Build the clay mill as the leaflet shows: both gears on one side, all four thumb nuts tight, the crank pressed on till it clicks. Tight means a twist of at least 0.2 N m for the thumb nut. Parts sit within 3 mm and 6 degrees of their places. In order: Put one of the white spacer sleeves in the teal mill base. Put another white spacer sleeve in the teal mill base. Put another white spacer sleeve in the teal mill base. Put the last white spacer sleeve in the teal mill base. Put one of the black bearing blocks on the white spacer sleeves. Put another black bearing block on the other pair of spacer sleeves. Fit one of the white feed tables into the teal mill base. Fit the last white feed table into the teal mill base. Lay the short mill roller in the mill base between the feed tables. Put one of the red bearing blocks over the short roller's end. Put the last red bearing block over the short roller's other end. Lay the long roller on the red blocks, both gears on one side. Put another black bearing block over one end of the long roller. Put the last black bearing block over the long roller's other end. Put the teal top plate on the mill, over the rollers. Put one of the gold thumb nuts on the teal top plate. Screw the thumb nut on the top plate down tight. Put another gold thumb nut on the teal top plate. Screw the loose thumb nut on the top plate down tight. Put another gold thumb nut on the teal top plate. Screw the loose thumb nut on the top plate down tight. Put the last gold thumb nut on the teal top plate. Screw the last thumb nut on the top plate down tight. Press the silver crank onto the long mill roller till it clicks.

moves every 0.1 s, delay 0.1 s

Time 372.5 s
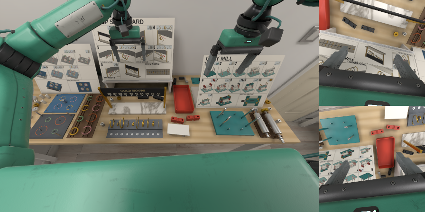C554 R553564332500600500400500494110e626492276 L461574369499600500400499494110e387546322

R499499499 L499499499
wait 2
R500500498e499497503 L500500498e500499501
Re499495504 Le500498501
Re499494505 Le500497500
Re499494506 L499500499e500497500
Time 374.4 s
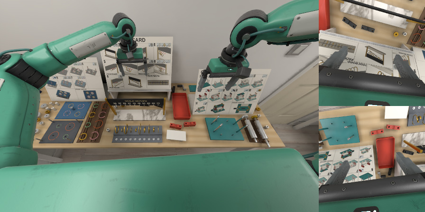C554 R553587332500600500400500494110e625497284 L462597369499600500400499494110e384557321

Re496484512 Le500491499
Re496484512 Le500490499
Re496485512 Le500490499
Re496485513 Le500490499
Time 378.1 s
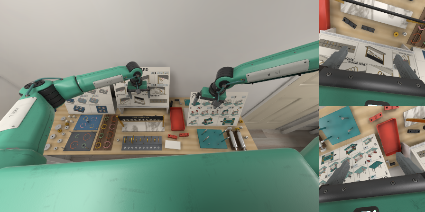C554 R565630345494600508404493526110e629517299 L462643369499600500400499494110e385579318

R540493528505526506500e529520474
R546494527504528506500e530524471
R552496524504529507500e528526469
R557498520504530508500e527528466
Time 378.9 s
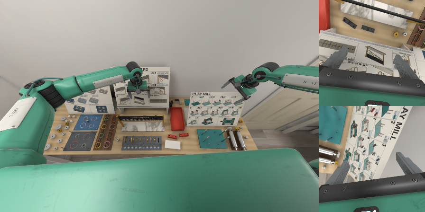C554 R612630362487596526463471588110e653543267 L462643369499600500400499494110e385579318

R566518489500533510500e512538462
R563523483499532511500
R558528477498532511500 L498499499
R553531472497531511500
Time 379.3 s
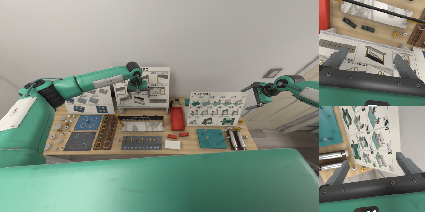C554 R642642354485594531520472594110e657561250 L461642369499600500400499494110e384579318

R547534468497529511500
R540536466497527511500
R533537465497525511500
R527536465496523510500e492530476
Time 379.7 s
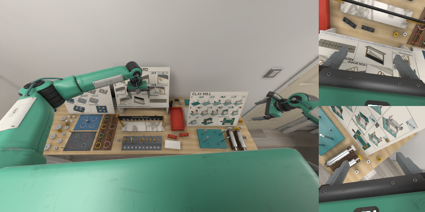C554 R657656342482593533554481582110e655577235 L461642369499600500400499494110e384579318

R521534467496520509500e491529480
R515531470497517509500e491525483
R510528473497515508500e492521487
R507523477497513506500e492518488
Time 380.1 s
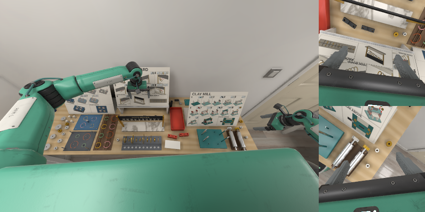C554 R665670329478592534576494565110e651588227 L461643369499600500400499494110e384580318

R504518482498509504500e493515492
R502512486498506503500e495510495
R500507491499504502500
hold
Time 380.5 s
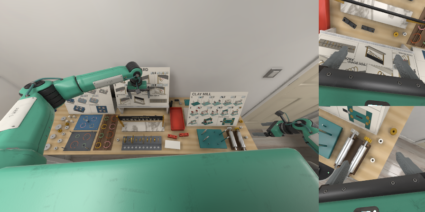C554 R666677324477591534583500556110e649593223 L461643369499600500400499494110e384580318

hold
hold
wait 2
R498497498
hold
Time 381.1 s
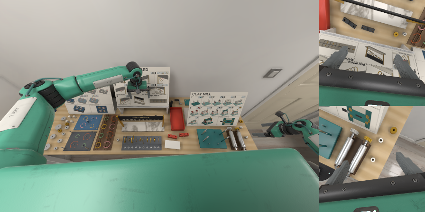C554 R666677323477591534583500556110e649593223 L461643369499600500400499494110e384580318

hold
R499498498
hold
R499499499500500500460
R499511499500500500460
R499526499500500500460
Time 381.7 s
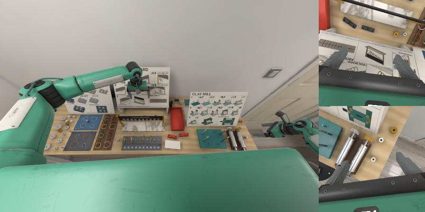C554 R666678323477591533583500556086e648594224 L461643369499600500400499494110e384580318

R499534499500500500460
R499531499500500500467
R500520499
hold
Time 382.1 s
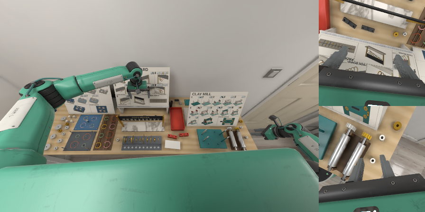C554 R666691323476591533583501556036e646601227 L461643369499600500400499494110e384580318

hold
hold
hold
R499499499
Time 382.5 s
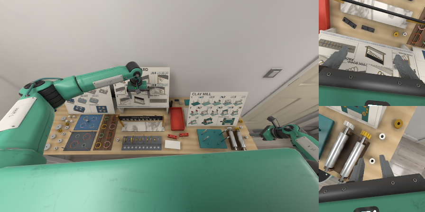C554 R666691323477591533583501556036e646601227 L461643369499600500400499494110e384580318

hold
hold
hold
R499510496
R499522494501499499500
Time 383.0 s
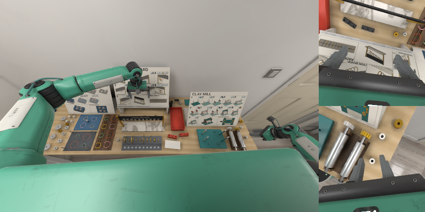C554 R666692323477591533583500556036e645602228 L461643369499600500400499494110e384580318

R499528494
R500527495
R500525497
R499521498
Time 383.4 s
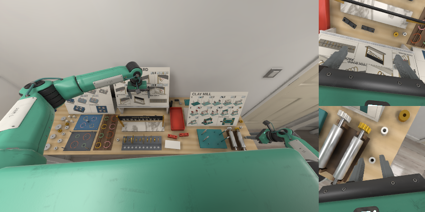C554 R666705321477591534582500557036e641609230 L461643369499600500400499494110e384580318

R499513499
R499506498
hold
hold
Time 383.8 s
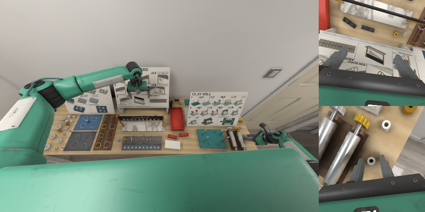C554 R666709321477591534582500557036e640612232 L461643369499600500400499494110e384580318

R499498499500500500464
hold
hold
hold
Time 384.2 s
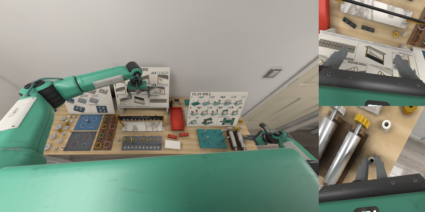C554 R666709321477591534582500557017e640612232 L461643369499600500400499494110e384580318

hold
hold
R499483499
R498468499e510482489
R492458499500497500500
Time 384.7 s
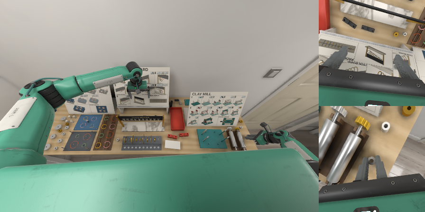C554 R666701321477591534582499557017e642608229 L461643369499600500400499494110e384580318

R481459500500491500500
R464463503500481500500
R448471505500472500500
R441474506500467500500
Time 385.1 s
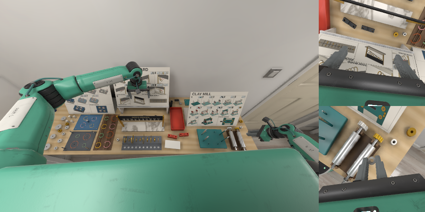C554 R649687323469592525561499579017e647597227 L461643369499600500400499494110e384580318

R440476506500465501500
R440476506500465501500e506492523
R443477505500467500500e504496525
R453480504500473500500e502499523
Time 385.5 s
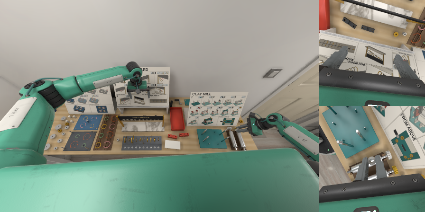C554 R628679326461592509522499598017e650593234 L461643369499600500400499494110e384580318

R466485502500480500500
R482492500500489500500
R493496499500496501500
hold
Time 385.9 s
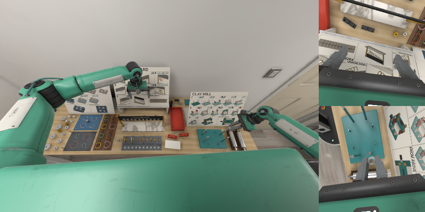C554 R619675326460592501502500600017e651592238 L461643369499600500400499494110e385580318

R499499499500500500500
R499499499
R498499499
R491503497
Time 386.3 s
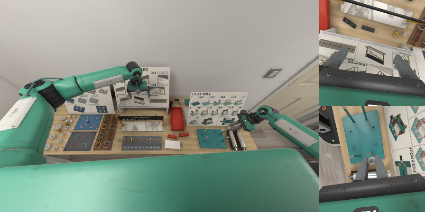C554 R619675327460592501502500600017e651593239 L461643369499600500400499494110e385580318

R484507495499499500500
R488508496
R495506498
R499506499
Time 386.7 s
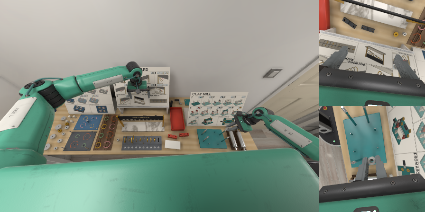C554 R615679326460591500501501600017e650595239 L461643369499600500400499494110e385580318

R500505499
R499503498
hold
hold
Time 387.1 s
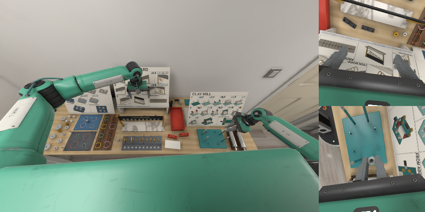C554 R615680326460591500502501600017e649596239 L461643369499600500400499494110e385580318

hold
R500513499
R500527499
R499535499
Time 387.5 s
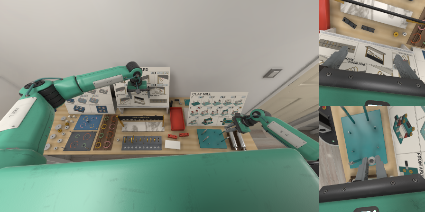C554 R615688326459591500501501600017e647601240 L461643369499600500400499494110e385580318

R500536500
R500536499
R500533499
R500525499e487520504
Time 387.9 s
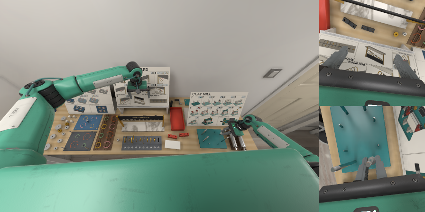C554 R615702325459591500501501600017e642611242 L461643369499600500400499494110e385580318

R500516499
R500507499
R499502499501500499515
R499501499500501499513
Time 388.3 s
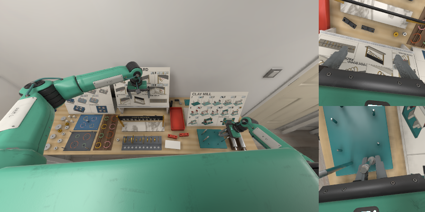C554 R615706325460592500501500600032e640614242 L461643369499600500400499494110e385580318

R499500499500501500500
hold
R499496499 L497499496500499500460
R499485499 L488499486499492499460
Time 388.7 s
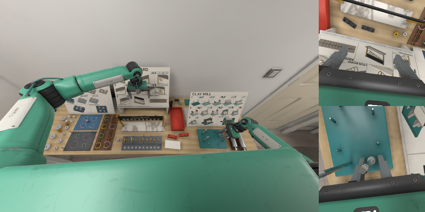C554 R615706325460591500502501600030e639614242 L461643369499600500400499493110e384580318

R499471499 L477499474496485498460
R499459498 L466499461494478497460
R498454498 L459501453493473496460
R499452498e514474498 L457507451493470496500
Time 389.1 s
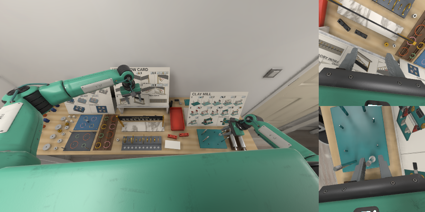C554 R615691326460592501502500600030e646604240 L449643355504600493407501464044e369581307

R502455500 L459513453493469495500
R517464505 L464524457493468494500
R530475511 L468534461493468493500
R532487511 L472543467494469493500
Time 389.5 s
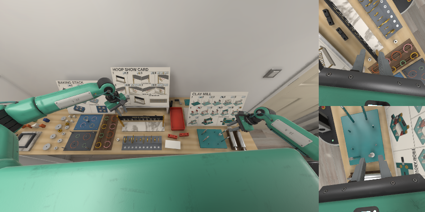C554 R624675329460592501502500600030e651594241 L432655335519598489438503422030e353585286

R527495509 L474548471496470493500
R515499505 L476550472497471492500
L475550472497471492500e484504461
R499499498 L475549472497471493500
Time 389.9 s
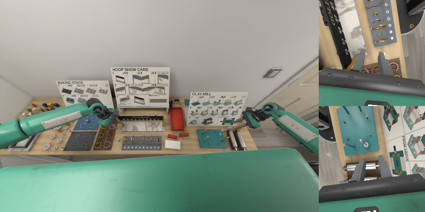C554 R629675331459591500502501600030e650594243 L423674325532595494471503404030e344588268

L476547474497472493500
R500499499 L481539478498477494500
L485529485498483496500
L492515492499491498500
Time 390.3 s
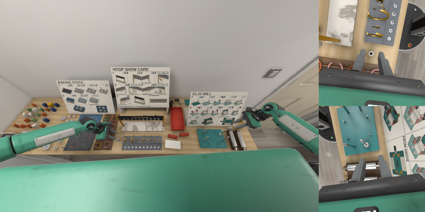C554 R629675331460592500502500600030e651594243 L415690316540592502505500400030e341590257

hold
hold
hold
hold
hold
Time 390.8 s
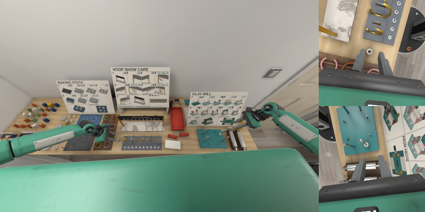C554 R629675331460592500502501600030e651594243 L415692316540591503508500400030e341590256

L500499498
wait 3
L500510500500500499506
L501522502
L501528502
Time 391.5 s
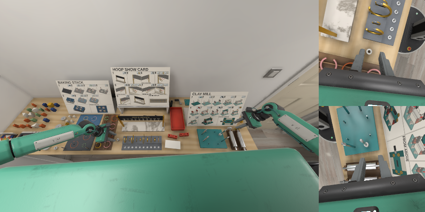C554 R629675331460592500502500600030e650594243 L415696316541591503508500400036e342592258

L500527502
L500524500
L500520499
L500513499
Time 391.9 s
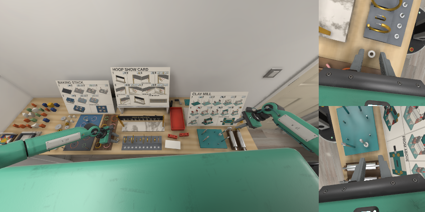C554 R629675331460592500502501600030e650594243 L415707317541591503508500400036e346599260

L500506499
L499502499
hold
L500500499500500500464
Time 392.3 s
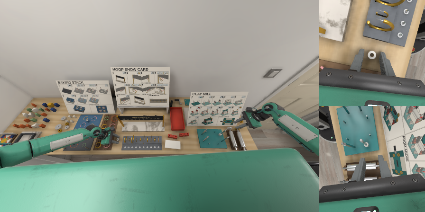C554 R629675331460592500502500600030e650594243 L415709317541591503508500400036e346600260

hold
hold
hold
hold
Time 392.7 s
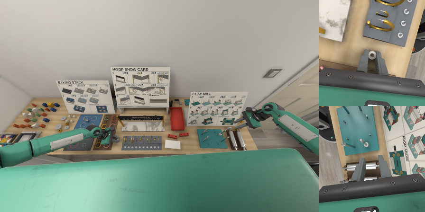C554 R629675331460592500502501600030e650594243 L415709317541591503508500400016e346600260

hold
L499484499
L499467499
L499457499500500501500
L500453499e488474495
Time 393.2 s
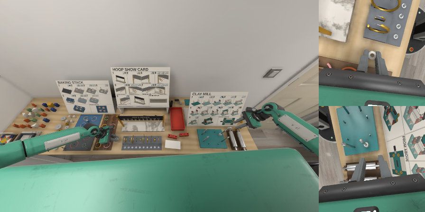C554 R629675331460591500502501600030e651594243 L415698317540591503508500400016e343594258

L502446499500501500500
L506442499
L520446496
L536456493
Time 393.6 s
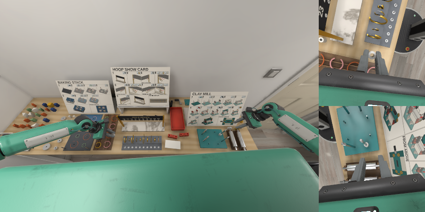C554 R629675331460592500502501600030e651594243 L419675316540592503508500400016e339583255

L551472492
L559488492
L562496492e522529534
L563499491e526531536
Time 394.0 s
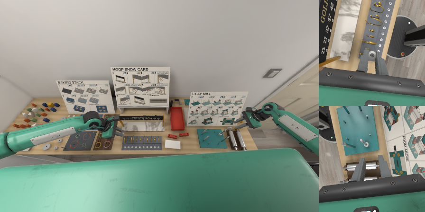C554 R629675331460592500502501600030e650594243 L445668313540592503507500400016e344592265

L563499490
L562499489
L561499490
L562499490
